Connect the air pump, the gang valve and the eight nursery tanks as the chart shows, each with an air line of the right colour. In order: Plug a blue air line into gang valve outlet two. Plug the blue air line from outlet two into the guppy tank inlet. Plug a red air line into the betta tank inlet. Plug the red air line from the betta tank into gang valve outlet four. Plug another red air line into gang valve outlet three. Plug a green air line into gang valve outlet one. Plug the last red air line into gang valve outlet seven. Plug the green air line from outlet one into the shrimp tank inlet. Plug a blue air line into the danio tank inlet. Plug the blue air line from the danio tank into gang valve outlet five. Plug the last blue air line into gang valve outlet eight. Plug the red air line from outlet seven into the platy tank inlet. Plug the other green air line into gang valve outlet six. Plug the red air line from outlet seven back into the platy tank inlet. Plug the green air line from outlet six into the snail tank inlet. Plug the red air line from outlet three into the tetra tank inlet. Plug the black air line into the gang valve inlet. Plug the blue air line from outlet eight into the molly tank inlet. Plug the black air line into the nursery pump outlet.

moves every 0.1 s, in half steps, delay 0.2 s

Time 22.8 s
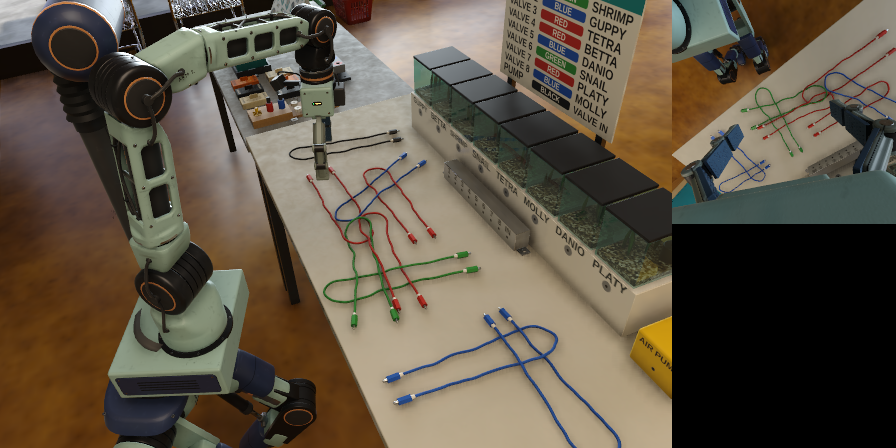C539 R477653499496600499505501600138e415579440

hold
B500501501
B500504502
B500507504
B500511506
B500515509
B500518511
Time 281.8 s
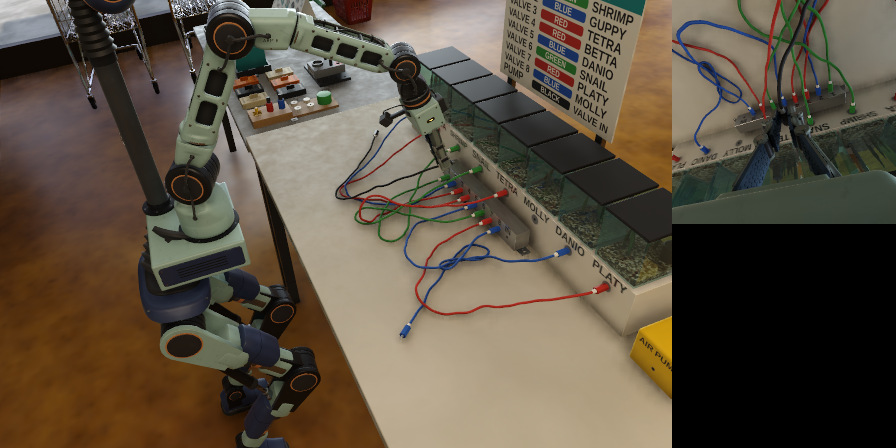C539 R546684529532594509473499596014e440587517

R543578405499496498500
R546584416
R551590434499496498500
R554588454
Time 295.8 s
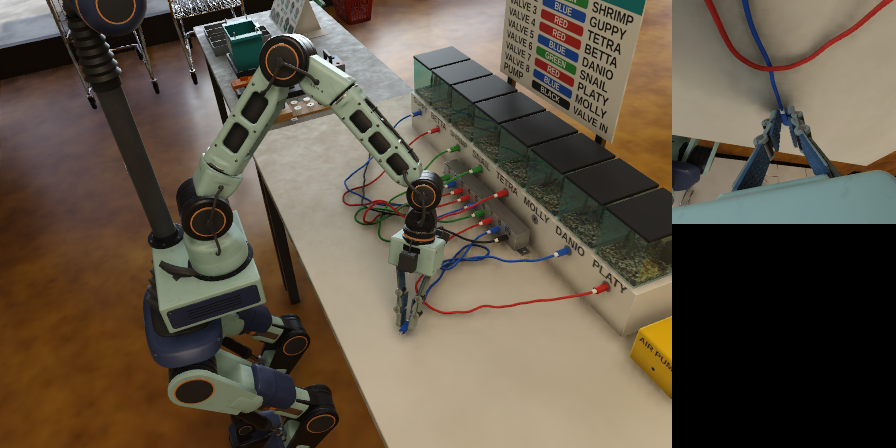C539 R512719444482594471585500447014e466597499

R500446500
R500450500
R500472500
hold
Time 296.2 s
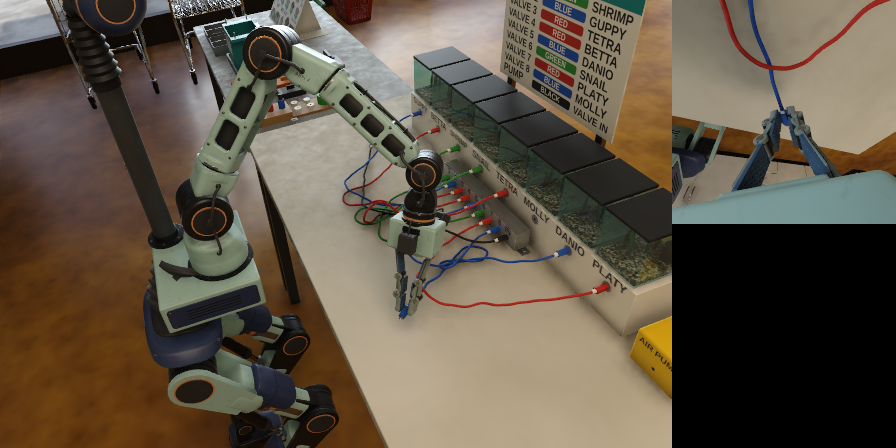C539 R513707444483594471585499447014e460593498

R500500500
hold
R500496500
R501482502500496500500
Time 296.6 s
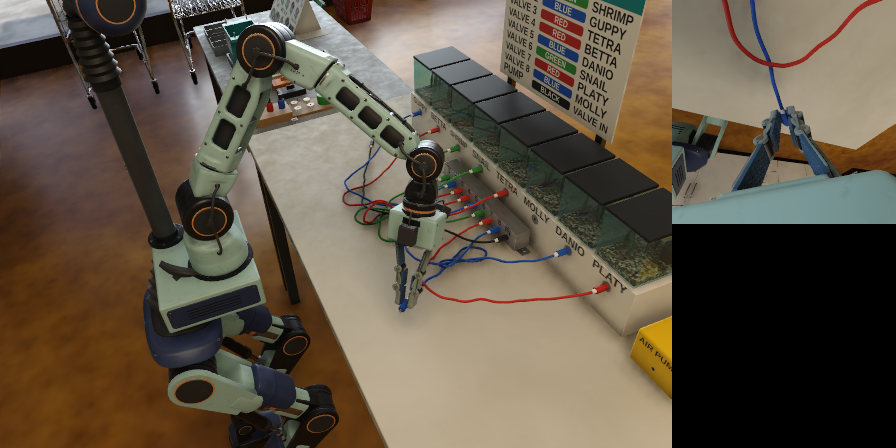C539 R513704444482594471585500447014e458592498

R501466502500486500500
R500460503500460500500
R498460504501436502500
R499460506500424500500
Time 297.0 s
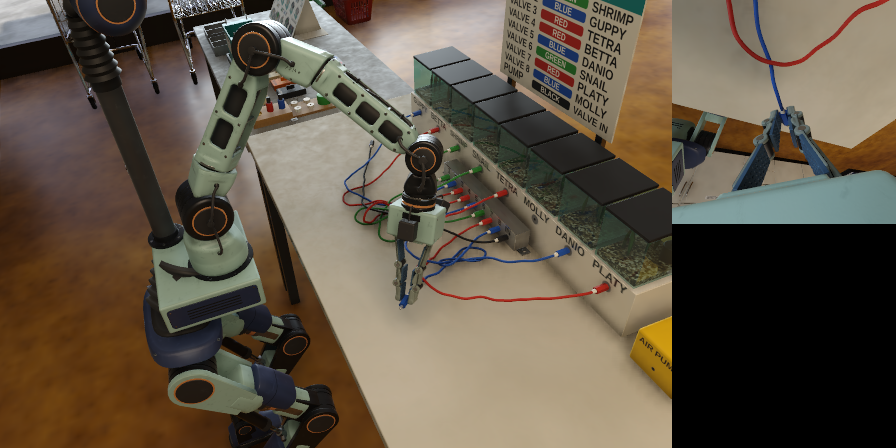C539 R513700444484594470587500451014e455590497

R499460506500422500500
R499460506501422502500
R500462507501424502500
R501462509500424500500
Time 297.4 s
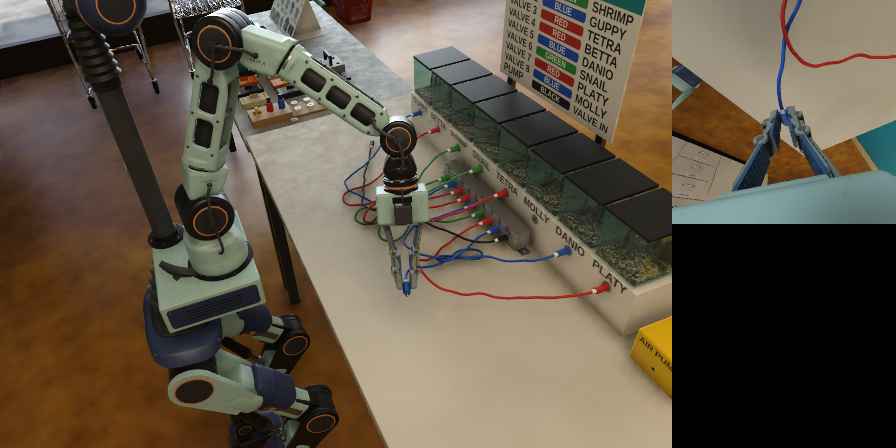C539 R512691445501594466600500503014e438582492

R504462512500422500500
R503466515500422500500
R507468517501422502500
R510470520501420502500
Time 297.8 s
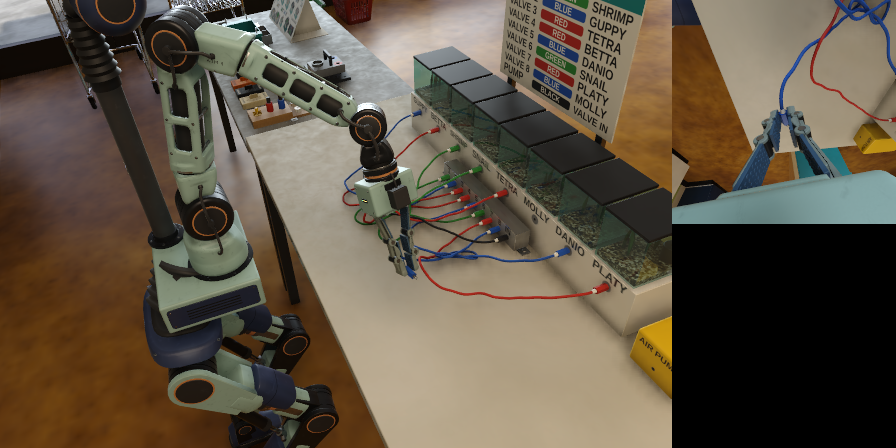C539 R513682447520594472582500557014e422578485

R512474521500422500500
R513478522500424500500
R513480522500430500500
R510486517500448500500
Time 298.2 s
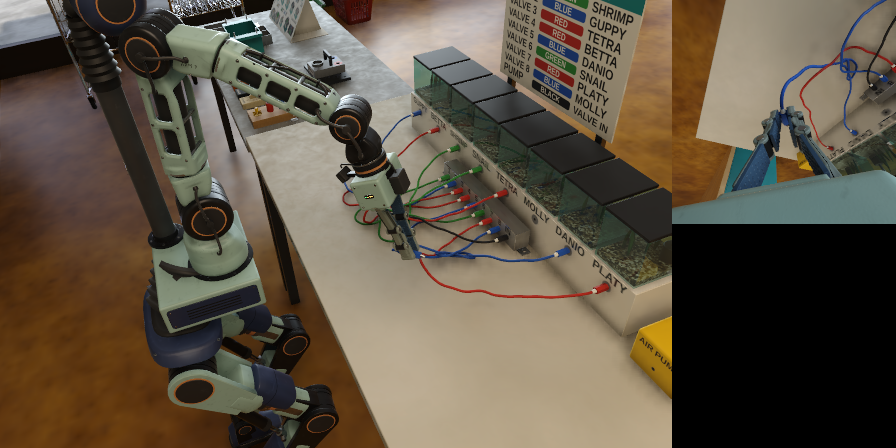C539 R515676451532594488536500593014e414578481

R504492509500472500500
R502496503500486500500
R502498503500490500500
hold
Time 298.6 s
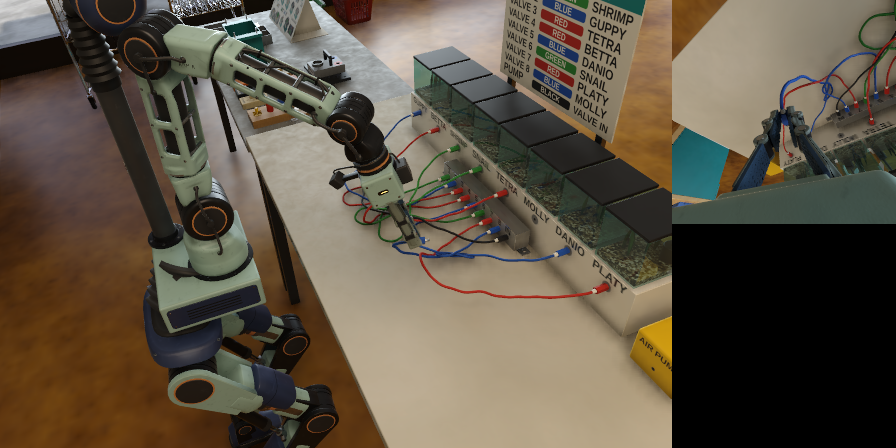C539 R517673455534594501499500600014e414578481

hold
hold
R513508511500498500500
R530516525500496500500
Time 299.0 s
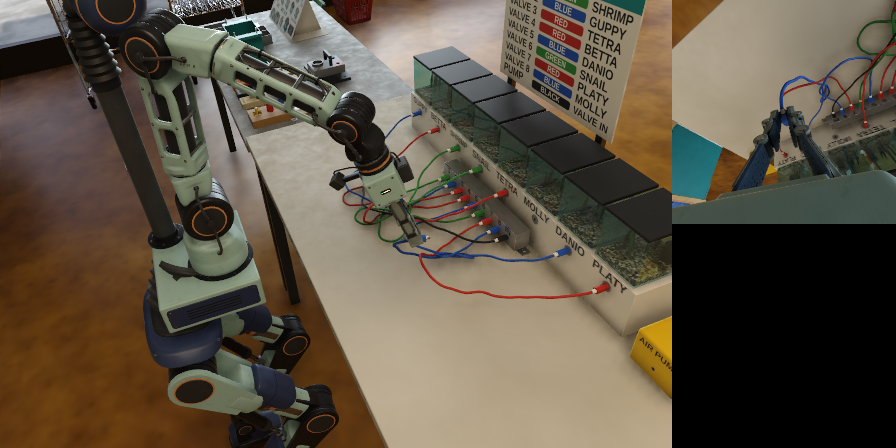C539 R517673456534594502494500600014e415578481

R556526544498494501500
R575534557498492501500
R584540566500490500500
R585540567500488497500
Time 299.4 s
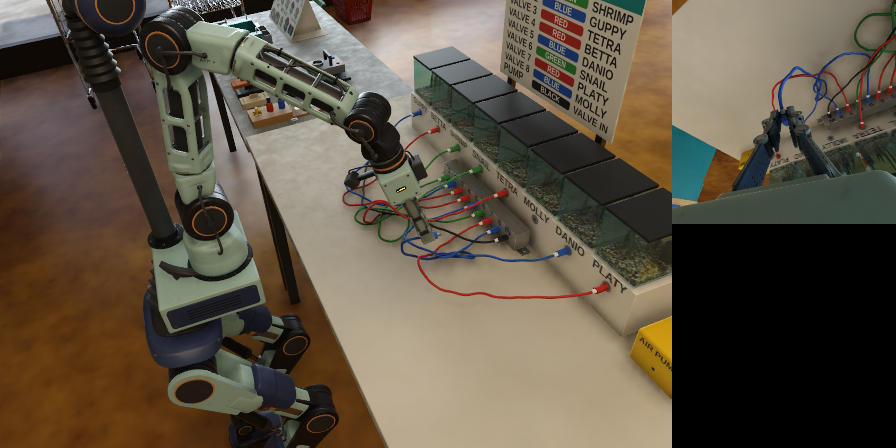C539 R526677462533594503491500600014e422578484

R584538566500486497500
R584538566500486497500e579534539
R584538566500486497500e577538539
R584538566500486497500
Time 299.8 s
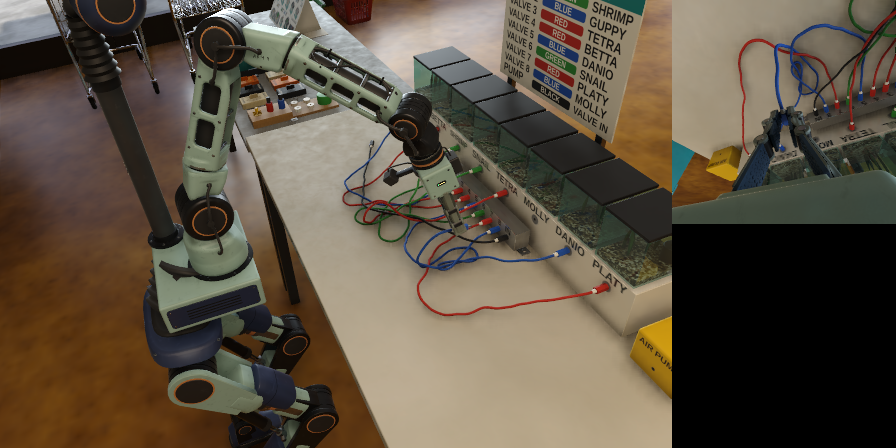C539 R545686476532594506482500598014e442583493

R584538563500488497500
R585540560500488497500
R586540552500490497500
R586540537502494499500
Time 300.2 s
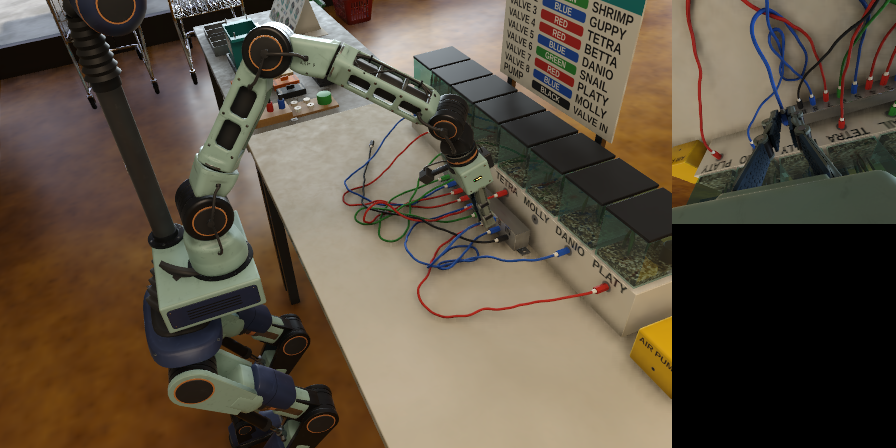C539 R563694490532594509472500596014e459593500

R564530521502496499500
R539516509
R518504504
R508502501
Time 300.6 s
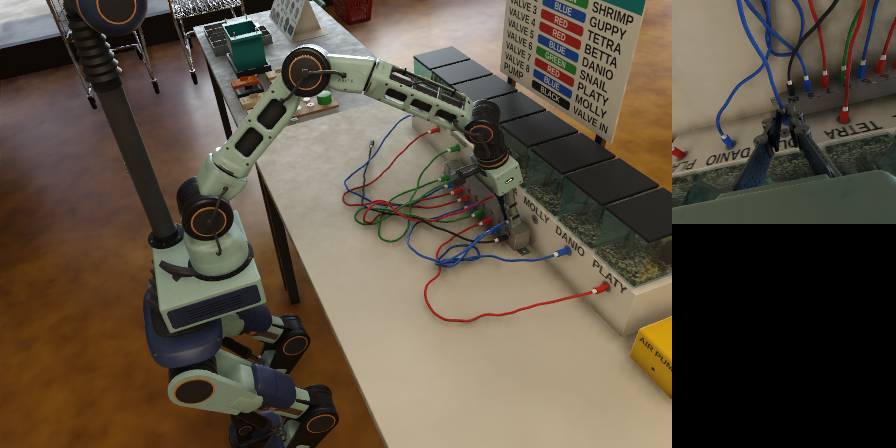C539 R578702497531595511467500595014e474606503

hold
hold
hold
hold
hold
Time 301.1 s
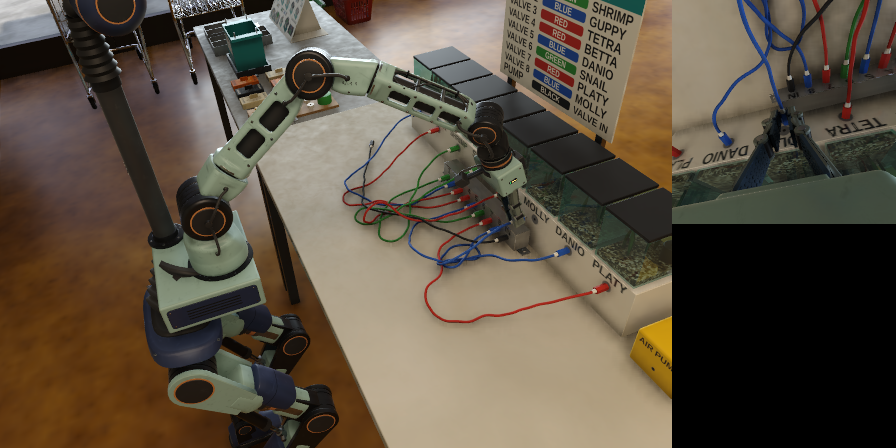C539 R580703497532594511468500595014e476607503

R503500500
R506502498
R509504496
R511504495500500497500
R511504495500498497500
R509504496
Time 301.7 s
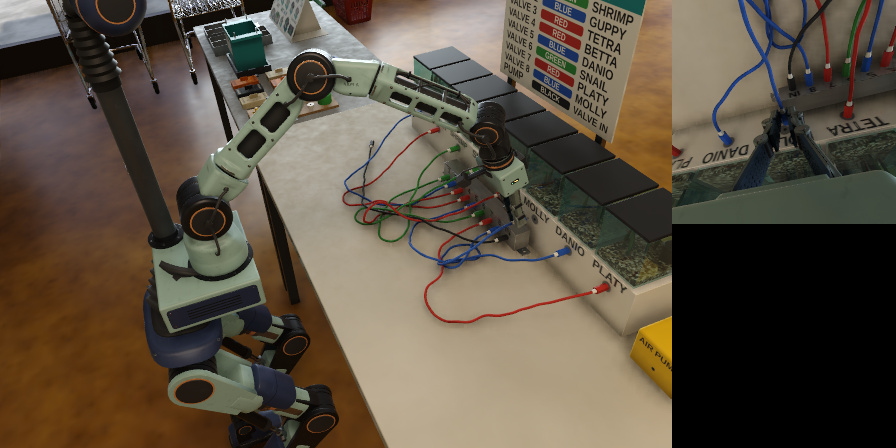C539 R581703497532594511468500595014e477608502

R510502497
R510500500
R511500502
R512500504
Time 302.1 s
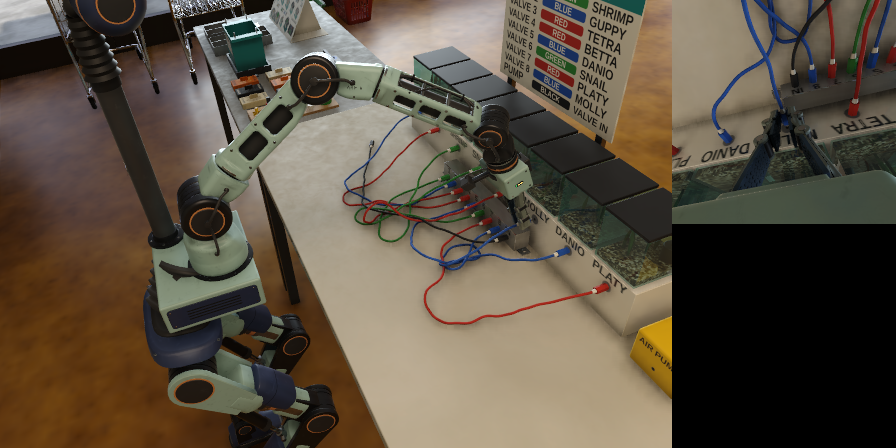C539 R583704496533594511467500594014e478610502

R512500504
R513500505
R516500506
R519498506
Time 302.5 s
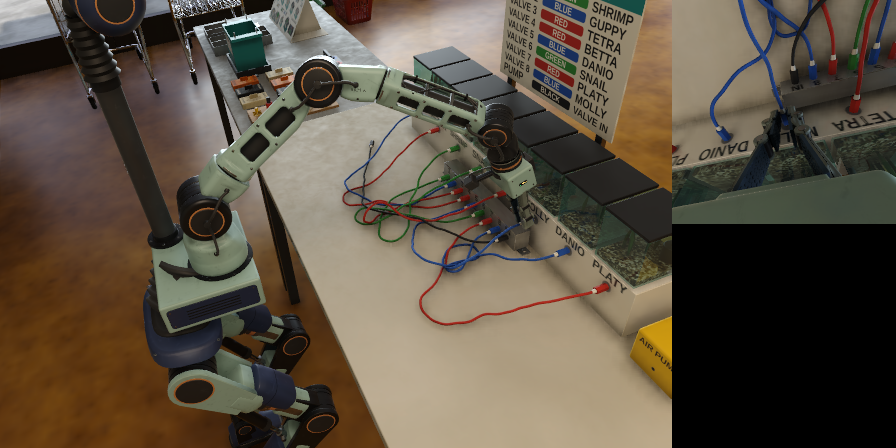C539 R585704496532594511467500594014e480611502

R522498507
R524498510
R521498509
R524496510
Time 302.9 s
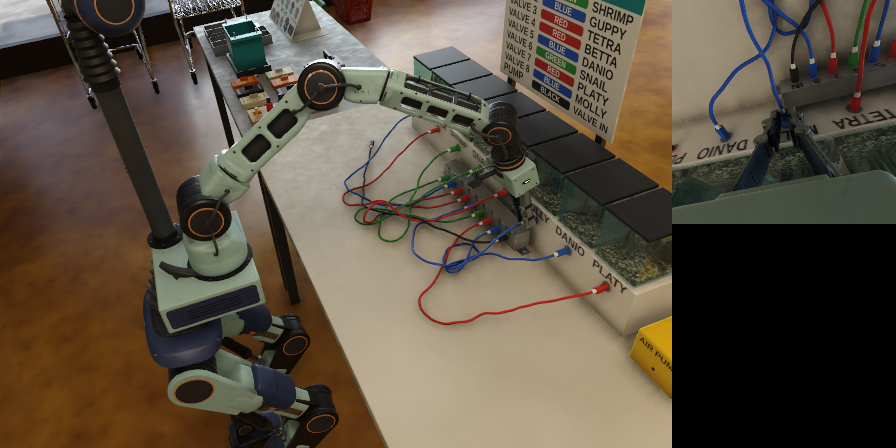C539 R587703497531594511467500594014e481614502

R530496511
R503504500500500500500
hold
hold
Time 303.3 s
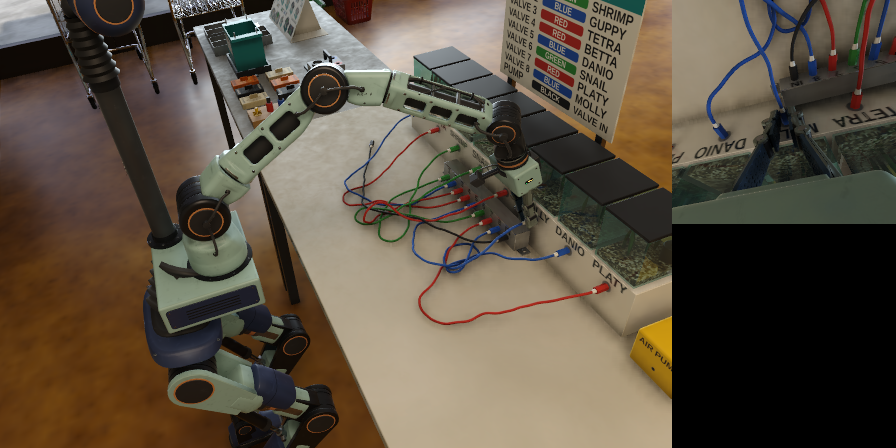C539 R588704497530595511467500594015e483616502

R497502500
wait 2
R499502498
R500502500498500501510
R500502500498500501508
